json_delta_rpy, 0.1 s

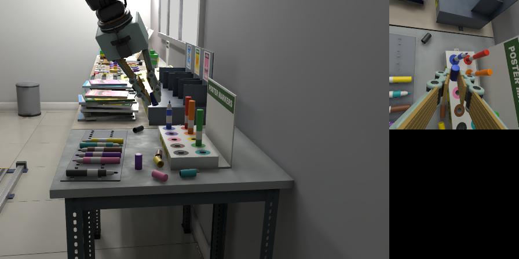R 913 -212 160, 41 33 -85, 91 -21 36, 18. Base. Camera 823 -1379 388, 18 94 -27, 98 -18 4

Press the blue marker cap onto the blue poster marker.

{"arm": {"position": {"x": 4.3, "y": 6.0, "z": 2.3}, "rotation": {"roll": 3.3, "pitch": 0.6, "yaw": -2.4}, "grip": 0.00}}
